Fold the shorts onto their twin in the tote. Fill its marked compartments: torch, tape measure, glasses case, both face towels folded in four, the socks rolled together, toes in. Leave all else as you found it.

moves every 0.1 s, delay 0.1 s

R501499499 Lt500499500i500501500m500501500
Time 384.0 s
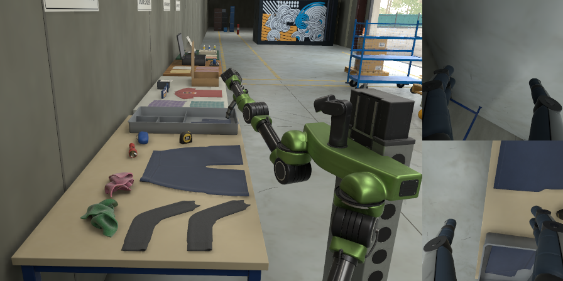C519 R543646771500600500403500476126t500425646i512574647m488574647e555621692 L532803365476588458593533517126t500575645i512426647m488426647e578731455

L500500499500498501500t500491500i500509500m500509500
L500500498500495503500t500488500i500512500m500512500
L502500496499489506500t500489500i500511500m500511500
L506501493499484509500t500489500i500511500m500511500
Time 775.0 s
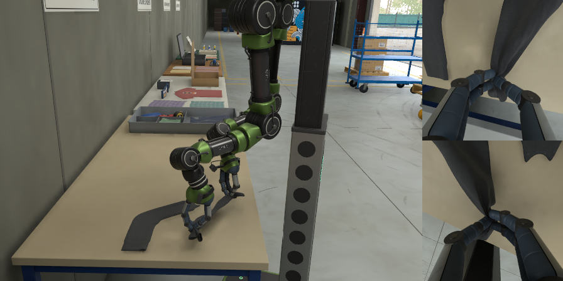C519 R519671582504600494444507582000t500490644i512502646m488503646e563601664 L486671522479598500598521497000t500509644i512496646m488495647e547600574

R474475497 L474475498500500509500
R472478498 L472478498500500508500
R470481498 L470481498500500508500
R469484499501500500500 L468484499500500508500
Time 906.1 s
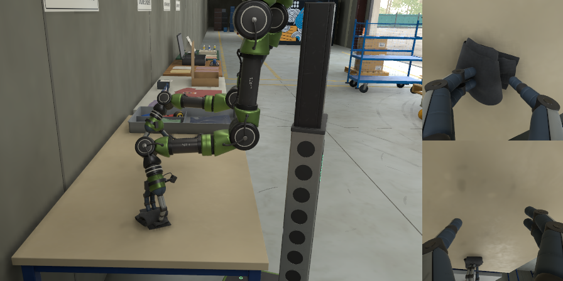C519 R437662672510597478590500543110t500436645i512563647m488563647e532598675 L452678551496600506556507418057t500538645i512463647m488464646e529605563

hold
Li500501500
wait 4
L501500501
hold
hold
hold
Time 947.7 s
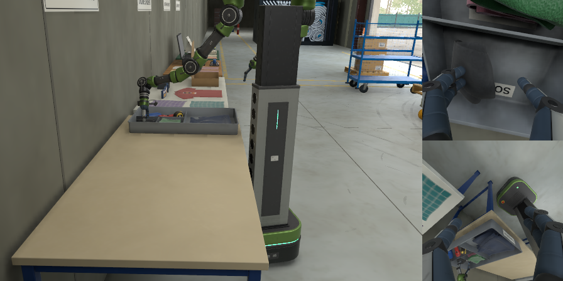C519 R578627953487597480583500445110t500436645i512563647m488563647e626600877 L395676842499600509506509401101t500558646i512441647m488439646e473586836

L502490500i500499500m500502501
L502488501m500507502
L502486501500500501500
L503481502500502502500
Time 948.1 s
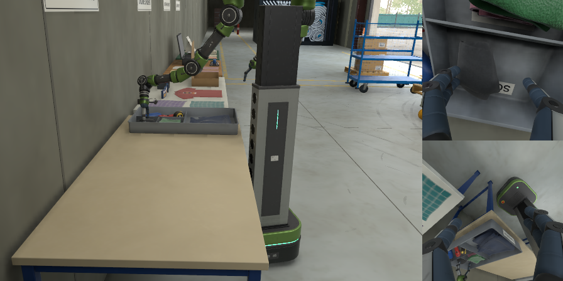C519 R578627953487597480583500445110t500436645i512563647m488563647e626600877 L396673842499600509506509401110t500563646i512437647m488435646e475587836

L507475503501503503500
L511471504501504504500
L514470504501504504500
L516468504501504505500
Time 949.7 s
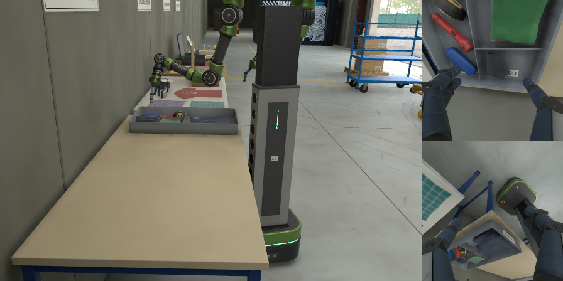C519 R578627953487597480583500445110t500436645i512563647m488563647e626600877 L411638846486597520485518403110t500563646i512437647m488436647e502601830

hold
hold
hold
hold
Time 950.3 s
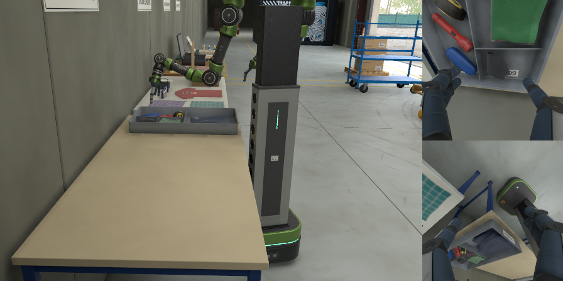C519 R578627953487597480583500445110t500436645i512563647m488563647e626600877 L411638846486597520485518403110t500563646i512437647m488436647e502601830

hold
hold
hold
hold
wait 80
done
